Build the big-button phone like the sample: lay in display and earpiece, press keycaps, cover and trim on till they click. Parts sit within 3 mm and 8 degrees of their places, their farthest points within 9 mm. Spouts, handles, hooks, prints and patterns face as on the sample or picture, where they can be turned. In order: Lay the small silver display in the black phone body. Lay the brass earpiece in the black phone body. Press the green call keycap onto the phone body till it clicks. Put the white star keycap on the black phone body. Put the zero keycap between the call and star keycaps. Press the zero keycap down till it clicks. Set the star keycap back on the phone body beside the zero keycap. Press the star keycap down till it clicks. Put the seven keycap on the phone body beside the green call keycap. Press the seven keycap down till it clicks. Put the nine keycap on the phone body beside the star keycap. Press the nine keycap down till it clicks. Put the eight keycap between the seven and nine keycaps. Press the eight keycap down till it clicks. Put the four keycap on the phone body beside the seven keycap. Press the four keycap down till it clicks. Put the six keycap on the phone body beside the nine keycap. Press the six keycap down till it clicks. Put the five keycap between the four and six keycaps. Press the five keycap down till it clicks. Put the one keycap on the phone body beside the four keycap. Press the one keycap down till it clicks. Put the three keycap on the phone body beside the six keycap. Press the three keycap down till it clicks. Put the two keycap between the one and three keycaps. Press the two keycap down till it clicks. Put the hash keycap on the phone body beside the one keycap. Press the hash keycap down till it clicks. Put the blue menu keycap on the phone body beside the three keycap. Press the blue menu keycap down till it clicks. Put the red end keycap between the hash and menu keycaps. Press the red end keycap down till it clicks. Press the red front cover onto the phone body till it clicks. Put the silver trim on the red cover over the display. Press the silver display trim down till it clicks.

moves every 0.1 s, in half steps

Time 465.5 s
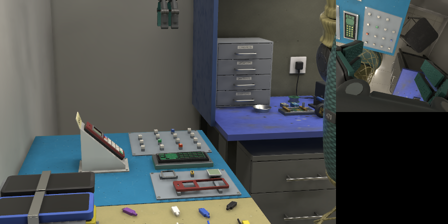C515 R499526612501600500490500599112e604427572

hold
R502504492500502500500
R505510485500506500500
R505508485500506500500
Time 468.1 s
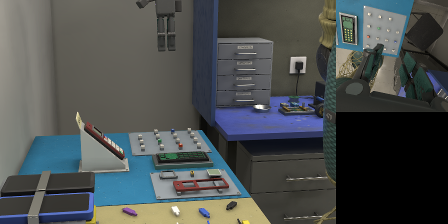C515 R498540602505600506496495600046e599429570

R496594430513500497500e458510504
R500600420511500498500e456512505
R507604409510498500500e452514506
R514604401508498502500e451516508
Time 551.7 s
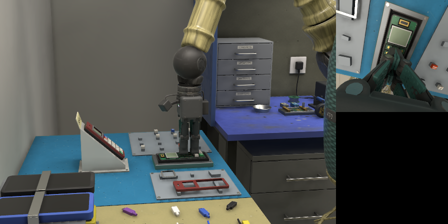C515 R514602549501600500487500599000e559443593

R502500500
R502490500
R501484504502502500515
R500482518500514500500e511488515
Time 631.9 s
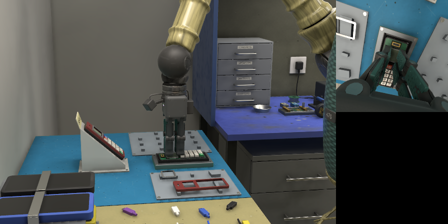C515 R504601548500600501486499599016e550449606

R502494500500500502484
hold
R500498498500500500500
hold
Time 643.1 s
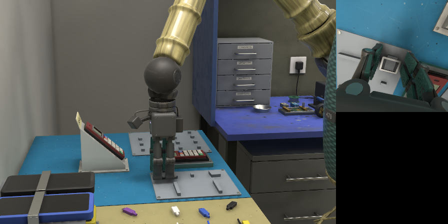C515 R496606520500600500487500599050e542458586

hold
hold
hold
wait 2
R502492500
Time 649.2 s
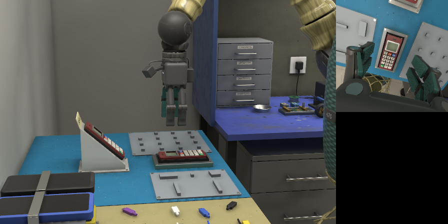C515 R503579548499600500487499599080e562441616

R508478500
hold
hold
hold
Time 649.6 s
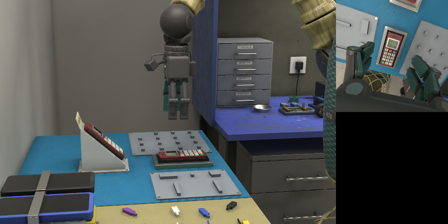C515 R504576548500600501487499599080e564440618

hold
hold
hold
hold
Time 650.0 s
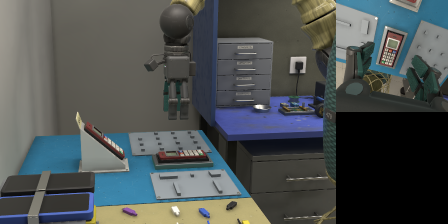C515 R504576548500600501487499599080e564440618

hold
hold
hold
hold
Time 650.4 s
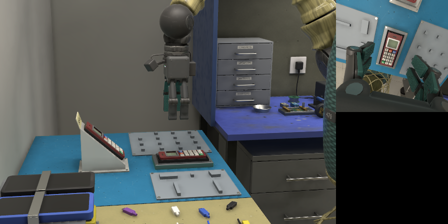C515 R504576548500600501487499599080e564440618

done
